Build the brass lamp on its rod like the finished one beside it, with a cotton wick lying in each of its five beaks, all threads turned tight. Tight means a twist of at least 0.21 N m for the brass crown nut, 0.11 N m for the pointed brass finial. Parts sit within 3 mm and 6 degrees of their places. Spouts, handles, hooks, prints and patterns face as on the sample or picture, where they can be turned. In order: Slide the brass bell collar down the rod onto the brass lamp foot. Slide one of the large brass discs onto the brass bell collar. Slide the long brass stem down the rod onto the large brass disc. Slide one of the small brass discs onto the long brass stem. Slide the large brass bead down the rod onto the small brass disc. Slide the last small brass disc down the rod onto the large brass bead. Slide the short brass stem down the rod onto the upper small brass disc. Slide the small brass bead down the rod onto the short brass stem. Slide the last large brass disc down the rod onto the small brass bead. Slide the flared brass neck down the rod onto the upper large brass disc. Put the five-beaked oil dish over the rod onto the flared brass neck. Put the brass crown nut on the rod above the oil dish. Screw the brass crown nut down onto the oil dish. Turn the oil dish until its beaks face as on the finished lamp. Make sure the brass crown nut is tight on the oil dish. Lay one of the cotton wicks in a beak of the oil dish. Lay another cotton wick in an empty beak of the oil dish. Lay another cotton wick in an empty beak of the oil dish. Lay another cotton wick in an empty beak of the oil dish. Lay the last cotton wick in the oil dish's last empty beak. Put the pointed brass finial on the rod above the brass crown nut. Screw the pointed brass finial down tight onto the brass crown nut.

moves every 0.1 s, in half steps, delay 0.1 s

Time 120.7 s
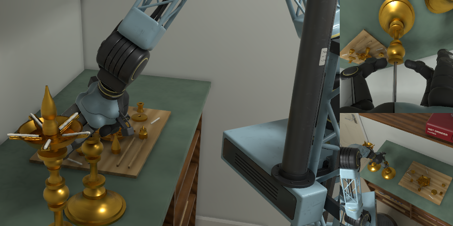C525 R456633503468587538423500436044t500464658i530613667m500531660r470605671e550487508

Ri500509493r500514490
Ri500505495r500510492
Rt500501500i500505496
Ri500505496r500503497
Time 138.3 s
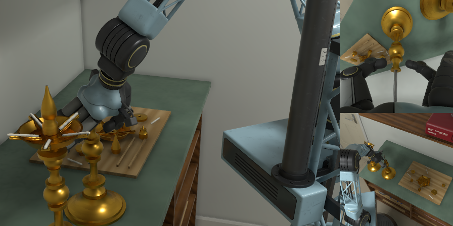C525 R460628500474592531423500436044t500465658i530622659m500533660r470624657e555485509

R557484490469500477500
R573484507472500480500
R590488527476500481500
R600490542483500486500
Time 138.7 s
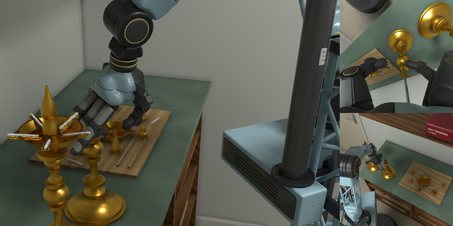C525 R476625499490599511424499435044t500465658i530622659m500533660r470624657e568481514

R598494558487502487500
R592498569489502489500
R575506586490500490500
R552516600493500493500
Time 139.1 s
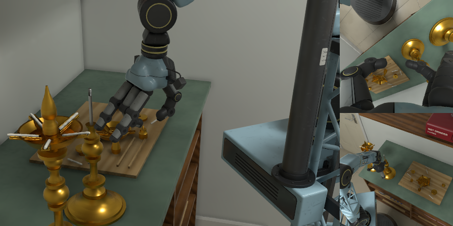C525 R493624511496600503423499436044t500465658i530622659m500533660r470624657e580478512

R527524608494500494500
R500528612
R483532611
R474534609
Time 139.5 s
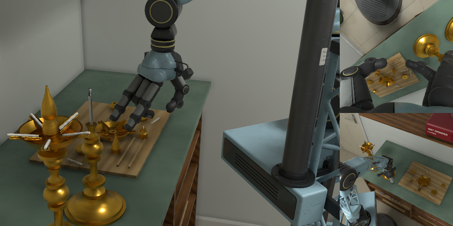C525 R496630536499600499424499435044t500465658i530622659m500533660r470624657e577480521

R473534607
R472534608
R472534608
R470534607
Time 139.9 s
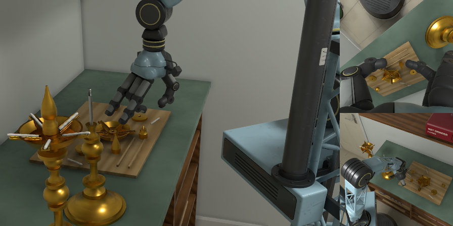C525 R491637556500600499424499436044t500465658i530622659m500533660r470624657e569483532

R470534607
R469534606503500500500
R466534606
R465536604e457542562
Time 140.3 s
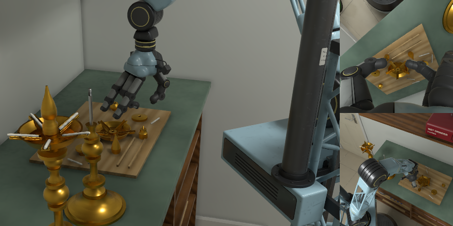C525 R483645581500600499424500436044t500465658i530622659m500533660r470624657e558493552

R463536603
R460534603
R459534604
R460534603
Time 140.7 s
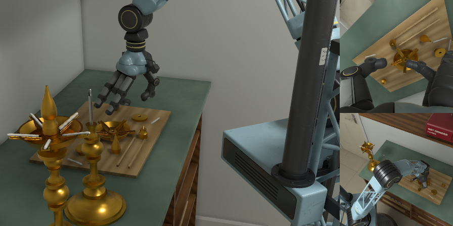C525 R475652603500600499424500435044t500465658i530622659m500533660r470624657e550504566

R459534601
R458534600
R456534601
R457532603
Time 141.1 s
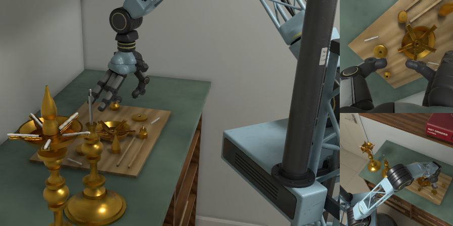C525 R466660625500600499424500435044t500465658i530622659m500533660r470624657e543518579

R458530600
R462526593
R466524580
R472518563
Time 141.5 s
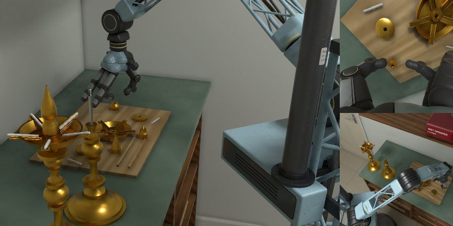C525 R458666644500600499424500436044t500465658i530622659m500533660r470624657e537533590

R480514545
R487508527
R494502514
R497500506
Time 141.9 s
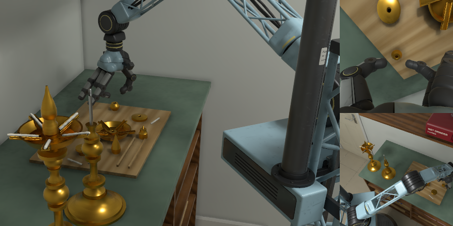C525 R455668651500600499424500436044t500465658i530622659m500533660r470624657e535540593

R497500503
hold
hold
hold
R500506500
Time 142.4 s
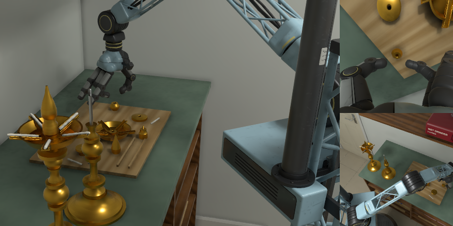C525 R454668652500600500424500436044t500465658i530622659m500533660r470624657e535540593

R499518499
R497532497
R497540497
R500544497
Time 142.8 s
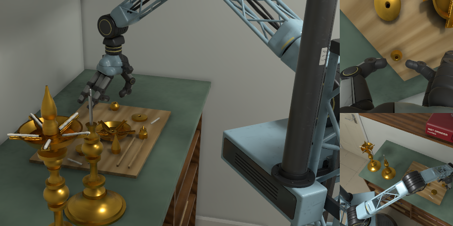C525 R454674651500600500424500436044t500465658i530622659m500533660r470624657e533543594

R500540500
R500528500
R500518500
R501510499
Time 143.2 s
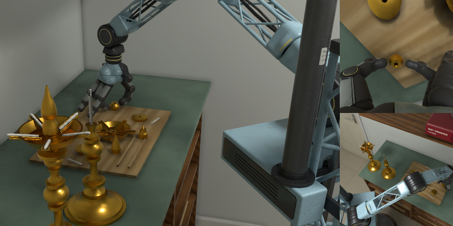C525 R454680651500600500424500436044t500465658i530622659m500533660r470624657e532547595

R500506500
hold
hold
hold
